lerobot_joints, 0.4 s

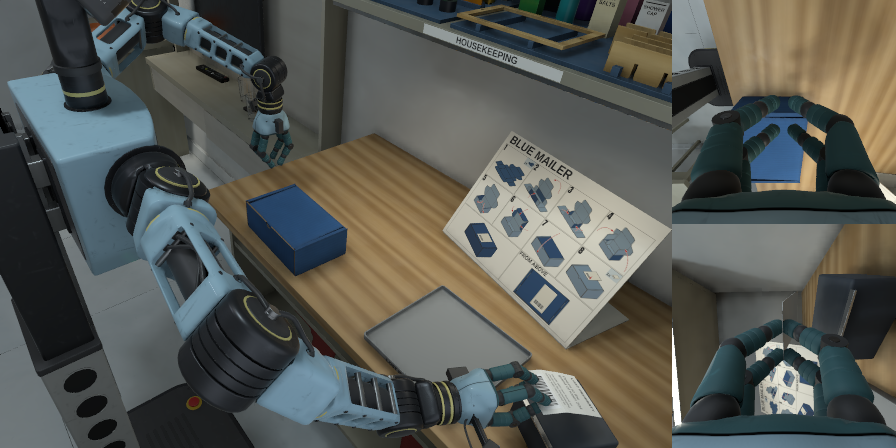R joints 65 103 -113 98 -62 -47 -18, 429 -663 1000, 89 -45 -7, -6 3 -100, 0, tips 19 -7 130, 19 5 131, -19 6 130, -19 -6 131. L joints 114 36 -121 103 -74 71 57, 468 144 1004, 0 0 -100, 100 -3 0, 8, tips 18 12 131, 19 -12 131, -19 -12 131, -19 12 131. Torso joints 747. Base. Camera -96 -807 1642, 51 61 -61, 79 -61 4
{"right_j1.pos": 65.0, "right_j2.pos": 103.4, "right_j3.pos": -112.9, "right_j4.pos": 97.6, "right_j5.pos": -62.3, "right_j6.pos": -46.8, "right_j7.pos": -18.4, "right_grip.pos": 0, "right_thumb_x.pos": 18.6, "right_thumb_y.pos": -6.7, "right_thumb_z.pos": 130.5, "right_index_x.pos": 18.6, "right_index_y.pos": 4.8, "right_index_z.pos": 130.6, "right_middle_x.pos": -18.6, "right_middle_y.pos": 5.7, "right_middle_z.pos": 130.2, "right_ring_x.pos": -18.6, "right_ring_y.pos": -6.3, "right_ring_z.pos": 130.6, "left_j1.pos": 114.3, "left_j2.pos": 35.9, "left_j3.pos": -121.1, "left_j4.pos": 102.7, "left_j5.pos": -73.7, "left_j6.pos": 70.8, "left_j7.pos": 56.8, "left_grip.pos": 7, "left_thumb_x.pos": 18.4, "left_thumb_y.pos": 12.0, "left_thumb_z.pos": 131.3, "left_index_x.pos": 18.6, "left_index_y.pos": -11.9, "left_index_z.pos": 131.2, "left_middle_x.pos": -18.6, "left_middle_y.pos": -12.3, "left_middle_z.pos": 131.1, "left_ring_x.pos": -18.6, "left_ring_y.pos": 12.0, "left_ring_z.pos": 131.2, "t1.pos": 746.5, "forward.pos": 0.0, "left.pos": 0.0, "turn_left.pos": 0.0}

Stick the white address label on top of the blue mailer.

{"right_j1.pos": 62.4, "right_j2.pos": 104.2, "right_j3.pos": -111.7, "right_j4.pos": 113.6, "right_j5.pos": -59.7, "right_j6.pos": -52.1, "right_j7.pos": -30.1, "right_grip.pos": 0, "right_thumb_x.pos": 18.6, "right_thumb_y.pos": 1.2, "right_thumb_z.pos": 126.7, "right_index_x.pos": 18.6, "right_index_y.pos": -7.4, "right_index_z.pos": 124.1, "right_middle_x.pos": -18.6, "right_middle_y.pos": -4.2, "right_middle_z.pos": 125.3, "right_ring_x.pos": -18.6, "right_ring_y.pos": 5.2, "right_ring_z.pos": 124.8, "left_j1.pos": 114.3, "left_j2.pos": 35.9, "left_j3.pos": -121.1, "left_j4.pos": 102.7, "left_j5.pos": -73.7, "left_j6.pos": 70.8, "left_j7.pos": 56.8, "left_grip.pos": 7, "left_thumb_x.pos": 18.4, "left_thumb_y.pos": 12.5, "left_thumb_z.pos": 130.9, "left_index_x.pos": 18.6, "left_index_y.pos": -12.6, "left_index_z.pos": 131.2, "left_middle_x.pos": -18.6, "left_middle_y.pos": -12.7, "left_middle_z.pos": 131.2, "left_ring_x.pos": -18.6, "left_ring_y.pos": 12.4, "left_ring_z.pos": 131.4, "t1.pos": 746.5, "forward.pos": -0.2, "left.pos": 0.0, "turn_left.pos": 0.0}
